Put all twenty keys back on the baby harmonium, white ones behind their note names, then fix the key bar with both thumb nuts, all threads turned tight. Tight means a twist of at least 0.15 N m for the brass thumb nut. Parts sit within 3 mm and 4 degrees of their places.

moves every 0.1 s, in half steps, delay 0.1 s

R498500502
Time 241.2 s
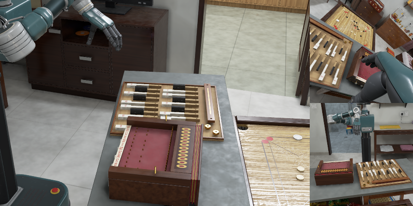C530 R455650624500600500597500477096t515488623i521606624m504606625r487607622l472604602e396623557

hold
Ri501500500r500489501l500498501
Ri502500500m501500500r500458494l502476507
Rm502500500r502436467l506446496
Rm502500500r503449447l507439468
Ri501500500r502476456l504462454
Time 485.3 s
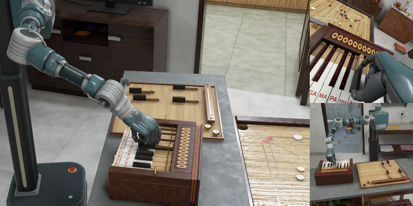C530 R499708554507598521597499475034t515513624i522581626m506543574r490540566l479539560e398634576

R494504501501498494500
R498500498499492496500
R498498498500492498500
R498498498500494498500
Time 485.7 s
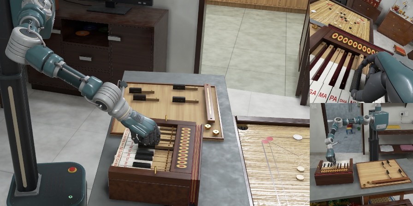C530 R498709554510597521597495477034t515513624i522581626m506543574r490540566l479539560e397634576

hold
hold
R497498507500506500500
R498498511500510500500
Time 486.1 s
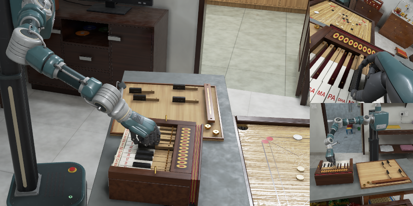C530 R498709554510597521598494479034t516513624i522581626m506543574r490540566l479539560e397634576

R497498509500508498500
R497498507499504496500
R496500501500498498500
R498500498500492498500
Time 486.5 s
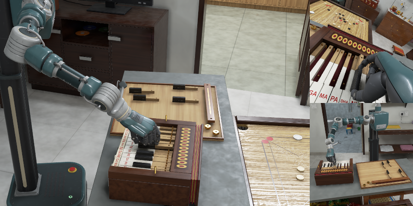C530 R498709555513597521596493474034t515513624i522581626m506543574r490540566l479539560e396633576

R497500496500490498500
R498498498498494498500
R496500503495498497500
R495502507491500495500
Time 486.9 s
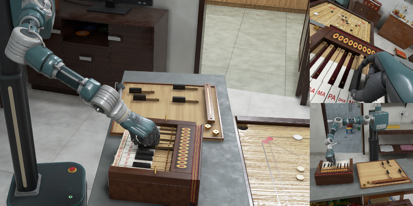C530 R498709554513597520597492479034t516513624i522581626m506543574r490540566l479539560e397633576

R498502512484504503500
R500502514481506509500
R502502512484506513500
R502502510488504512500
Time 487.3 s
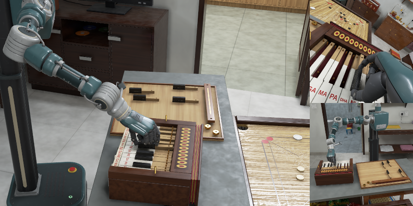C530 R498711555511599510597492477034t515513624i522581626m506543574r490540566l479539560e396632576

R501502506493502509500
hold
R498500502500500502500
hold
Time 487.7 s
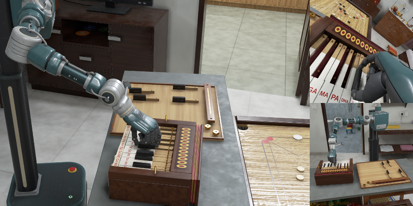C530 R498711555505600506597496476034t515513624i522581626m506543574r490540566l479539560e397633576

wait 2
Rt501505500i500495500
Rt500499500i500499500
R498494502i500501500
R498490502t500498500i500502500
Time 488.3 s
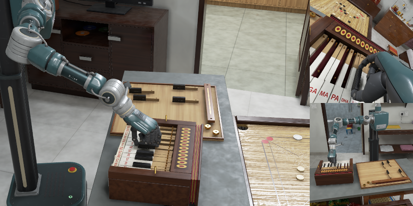C530 R499711555505600506597497476036t515512624i522582626m506543574r490540566l479539560e397633576

R498480502t500498500i500502500
R497470509t500497500i500503500
R497454529t500492500i498507500
R495446554500498500500i496506500e475482498
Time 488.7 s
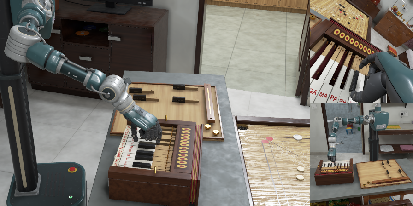C530 R498706557505600506597497476042t515508625i522586626m506543574r490540566l479539560e395631576

R491452581i495504500e473484498
R490468599498498500500i496501500
R490484611498496500500
R491494615498496498500i498500499
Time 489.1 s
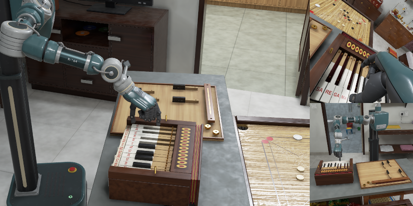C530 R497698577505600505598496478049t515503624i516590626m506543574r490540566l479539560e391627575

R491498615
R489500613500496500500
R489500615500496500500i500501500
R491500615498496500500
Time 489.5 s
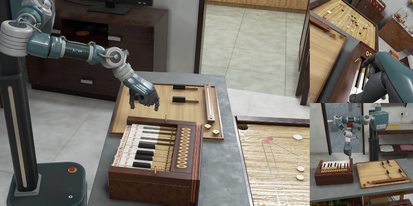C530 R494698601505600504598496481049t515503624i515590625m506543574r490540566l479539560e392628576

R491500615
R489504615500496500500
R489508613500496498500
R488516611498496500500
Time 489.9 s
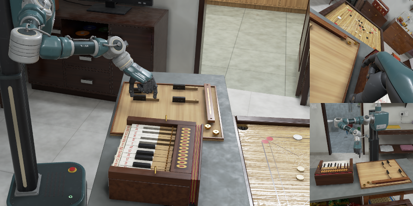C530 R492699625506600503598495483050t515503624i515591625m506543574r490540566l479539560e401636576

R490526611
R490532611498498500500e571556525
R490538609498496498500
R490538607
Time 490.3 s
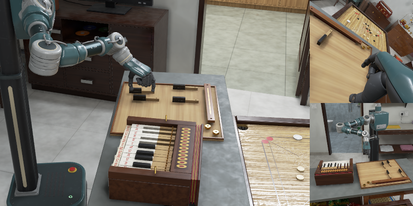C530 R491705648506600501599494486050t515503624i515591625m506543574r490540566l479539560e416648582

R487542606
R489542605498498500500
R491542601498496500500
R490542595498496500500e556558566
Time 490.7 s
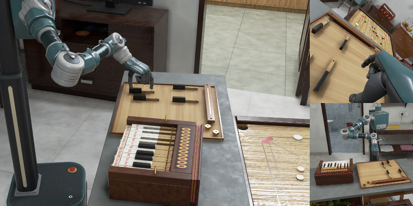C530 R489714670506600500599495488050t515503624i515591625m506543574r490540566l479539560e431664594

R489542579
R492542560500498498500
R493540534
R496534513
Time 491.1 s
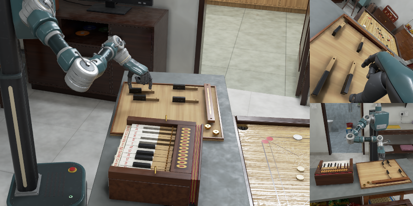C530 R487723682506600500599494489050t515503624i515591625m506543574r490540566l479539560e437673604

R498522502
R498508500
hold
hold
hold
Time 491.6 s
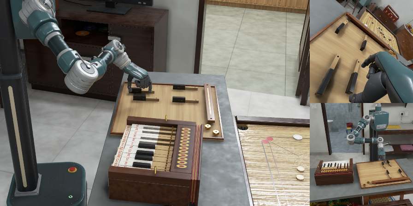C530 R487726683506600500599494489050t515503624i515591625m506543574r490540566l479539560e436675605

hold
hold
hold
R498500500
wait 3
R498508500
R496520501502500500500
R496526501
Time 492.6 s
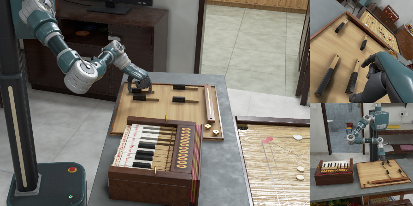C530 R487728682506600501599494489050t515503624i515591625m506543574r490540566l479539560e435675605

R496524501
R496516503
hold
R498502502
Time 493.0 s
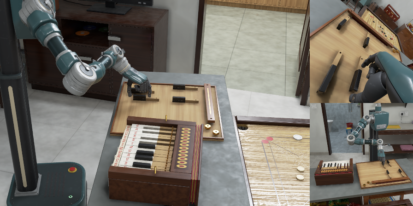C530 R487732682506600501599494489050t515503624i515591625m506543574r490540566l479539560e434677605

hold
R498500500
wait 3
Rt502514500i506488501
hold
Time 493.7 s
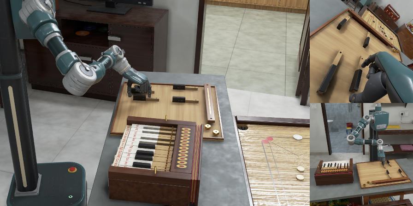C530 R487732682506600501599494489046t515505625i517589626m506543574r490540566l479539560e434677605

hold
Rt501507500i502494499
Rt500510499
Ri500493499
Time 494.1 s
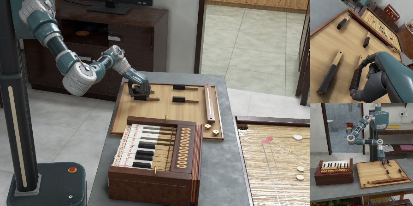C530 R487732682506600501599494489034t516513625i522582626m506543574r490540566l479539560e434677605

hold
Rt501507499
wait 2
R498490502
R498480502
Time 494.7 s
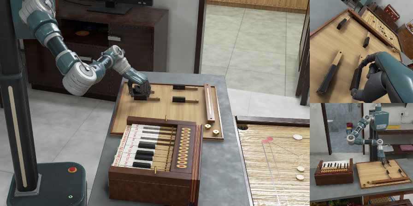C530 R487732682506600501599494489034t516514624i522583626m506543574r490540566l479539560e435676605

R498466502e507482493
R498458502
R498470502
R498488502
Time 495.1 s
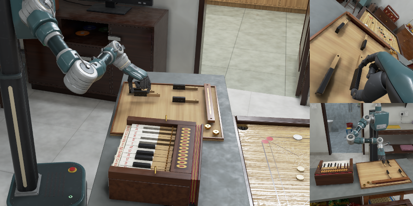C530 R487725682506600501599494489034t516514624i522583626m506543574r490540566l479539560e436674604

hold
hold
R498482500
R498462498
